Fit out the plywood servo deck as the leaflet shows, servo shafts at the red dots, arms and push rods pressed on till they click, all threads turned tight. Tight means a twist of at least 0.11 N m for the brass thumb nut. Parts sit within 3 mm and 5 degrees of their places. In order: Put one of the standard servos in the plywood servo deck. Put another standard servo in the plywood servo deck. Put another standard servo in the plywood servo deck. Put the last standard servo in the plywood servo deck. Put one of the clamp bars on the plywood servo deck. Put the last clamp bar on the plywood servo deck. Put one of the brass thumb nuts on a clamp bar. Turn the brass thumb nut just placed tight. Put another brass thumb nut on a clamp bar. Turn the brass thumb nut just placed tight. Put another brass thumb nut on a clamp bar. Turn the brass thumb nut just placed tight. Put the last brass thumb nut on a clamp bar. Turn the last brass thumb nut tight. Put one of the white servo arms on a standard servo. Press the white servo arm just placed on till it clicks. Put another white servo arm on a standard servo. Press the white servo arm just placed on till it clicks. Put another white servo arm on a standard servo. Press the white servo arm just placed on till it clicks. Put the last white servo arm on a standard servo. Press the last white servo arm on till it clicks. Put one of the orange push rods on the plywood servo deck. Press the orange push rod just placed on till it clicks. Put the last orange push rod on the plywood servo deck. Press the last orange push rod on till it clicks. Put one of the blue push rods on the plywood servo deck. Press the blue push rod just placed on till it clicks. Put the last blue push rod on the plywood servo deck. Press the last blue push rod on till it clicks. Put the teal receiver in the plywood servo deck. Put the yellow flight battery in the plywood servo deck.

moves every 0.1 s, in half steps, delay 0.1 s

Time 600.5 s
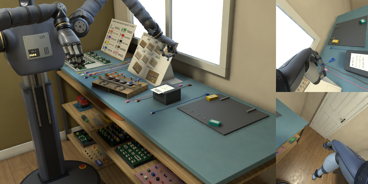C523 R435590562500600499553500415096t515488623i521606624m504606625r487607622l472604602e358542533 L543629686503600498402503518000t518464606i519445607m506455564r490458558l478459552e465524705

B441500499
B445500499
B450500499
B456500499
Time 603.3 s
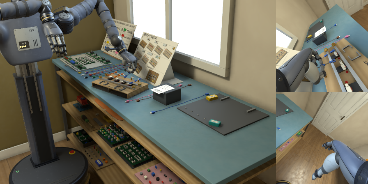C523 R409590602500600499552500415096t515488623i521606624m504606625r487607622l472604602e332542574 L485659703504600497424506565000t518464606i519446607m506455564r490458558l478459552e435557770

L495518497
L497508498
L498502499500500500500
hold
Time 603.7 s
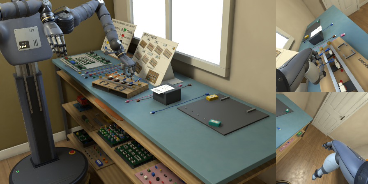C523 R409590603500600499552500415096t515488623i521606624m504606625r487607622l472604602e332542574 L483664701504600496426505567000t517465606i519446607m506455564r490458558l478459552e436562771

hold
hold
L500500496501496503500
L501502494503492507500
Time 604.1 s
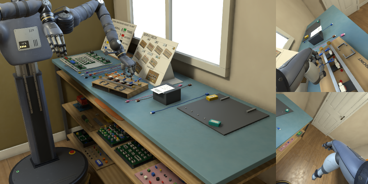C523 R409590602500600499552500415096t515488623i521606624m504606625r487607622l472604602e332542574 L483664701504600496426505567000t517465606i519446607m506455564r490458558l478459552e436562771

L502504492505492508500
L501504494505492508500
L499502495504494505500
hold
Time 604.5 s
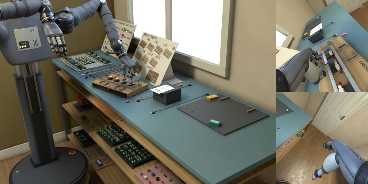C523 R409590602500600499552500415096t515488623i521606624m504606625r487607622l472604602e332542574 L483665700499600499422500563000t517465606i519446607m506455564r490458558l478459552e440560768

hold
L498498499
hold
hold
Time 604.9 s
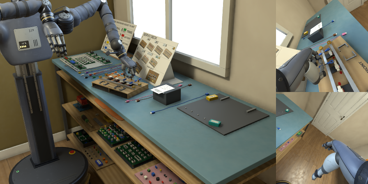C523 R409590603500600499552500415096t515488623i521606624m504606625r487607622l472604602e332542574 L483665700498600500421499561000t517465606i519446607m506455564r490458558l478459552e441560767

L498500499499494497500
L497500498500488493500
L496498495501484491500
L496498495500486493500
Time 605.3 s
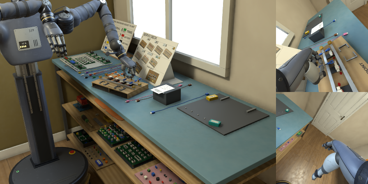C523 R409590602500600499552500415096t515488623i521606624m504606625r487607622l472604602e332542574 L483665700500600500419501558000t517465606i519446607m506455564r490458558l478459552e439562768

L498498496500490496500
hold
L500500500
hold
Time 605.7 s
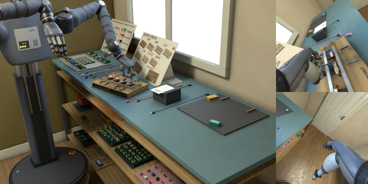C523 R409590602500600499552500415096t515488623i521606624m504606625r487607622l472604602e332542574 L483664699504600500415503552000t517465606i519446607m506455564r490458558l478459552e438565770

hold
L500500500499496497500
L500500500500492493500
L499500502499488490500
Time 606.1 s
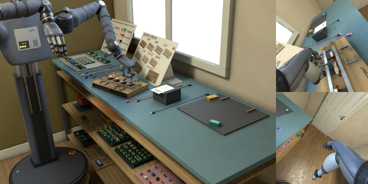C523 R409590602500600499552500415096t515488623i521606624m504606625r487607622l472604602e332542574 L483665700505600500414504551000t517465606i519446607m506455564r490458558l478459552e438566770

L497500501498484487500
L498500499498484487500
L500500500499488490500
L500500500
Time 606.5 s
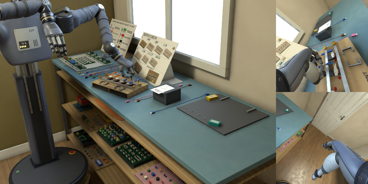C523 R409590602500600499552500415096t515488623i521606624m504606625r487607622l472604602e332542574 L483665700513599500410512542000t517465606i519446607m506455564r490458558l478459552e435571772

hold
hold
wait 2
L500500500503502502500
L500500500509504505500
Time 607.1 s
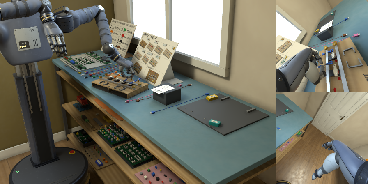C523 R409590602500600499552500415096t515488623i521606624m504606625r487607622l472604602e332542574 L483665700515599500409514540000t517465606i519446607m506455564r490458558l478459552e435573772

L500498500510506506500
L501500498510506506500
hold
hold
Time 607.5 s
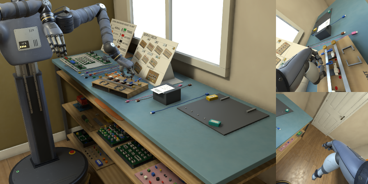C523 R409590602500600499552500415096t515488623i521606624m504606625r487607622l472604602e332542574 L483665700512599505410508543000t517465606i519446607m506455564r490458558l478459552e438570770

hold
hold
Lt502496499i500503499
hold
hold
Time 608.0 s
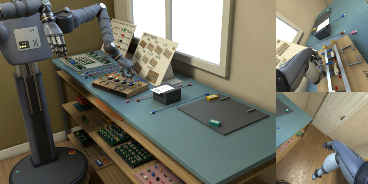C523 R409590602500600499552500415096t515488623i521606624m504606625r487607622l472604602e332542574 L483665700511599507411507544000t518465606i519446607m506455564r490458558l478459552e439569770

L497500501501500498500
L497502501502500497500t500495498
L499506502
L500508500501500498500
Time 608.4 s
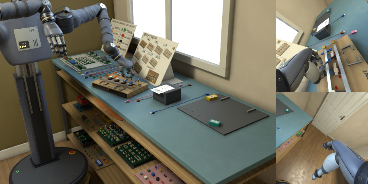C523 R409590602500600499552500415096t515488623i521606624m504606625r487607622l472604602e332542574 L483665700512599507411508544000t519465607i519446607m506455564r490458558l478459552e439570770

L500510500
L500510500
L500508500
L498504499
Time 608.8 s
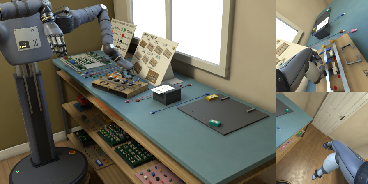C523 R409590602500600499552500415096t515488623i521606624m504606625r487607622l472604602e332542574 L483667700513599508411508544000t519464607i519446607m506455564r490458558l478459552e440571769

hold
hold
L500500500
hold
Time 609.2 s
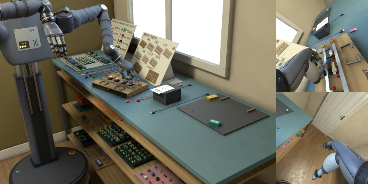C523 R409590602500600499552500415096t515488623i521606624m504606625r487607622l472604602e332542574 L483668700513599508411508544000t519464607i519446607m506455564r490458558l478459552e440571769

Lt499495497
hold
hold
L500496500
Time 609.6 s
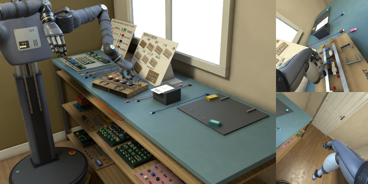C523 R409590602500600499552500415096t515488623i521606624m504606625r487607622l472604602e332542574 L483668700513599508411508544000t518464607i519446607m506455564r490458558l478459552e440571769

L500492500
L500488500
L500486500
L497488501
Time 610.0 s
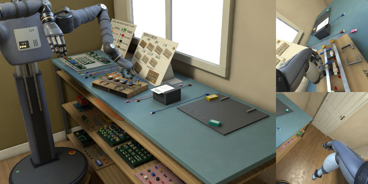C523 R409590602500600499552500415096t515488623i521606624m504606625r487607622l472604602e332542574 L483666700513599508411508544000t518464607i519446607m506455564r490458558l478459552e440571769

L500492500
L500496500
hold
hold
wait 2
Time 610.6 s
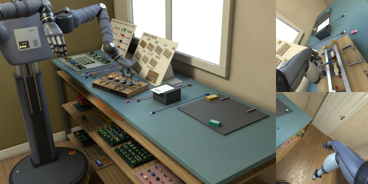C523 R409590602500600499552500415096t515488623i521606624m504606625r487607622l472604602e332542574 L483664700513599508411508544000t518464607i519446607m506455564r490458558l478459552e439570770

L500500500501500494500
L502500501505502489500
L502500501507504488500
L502500501506502490500
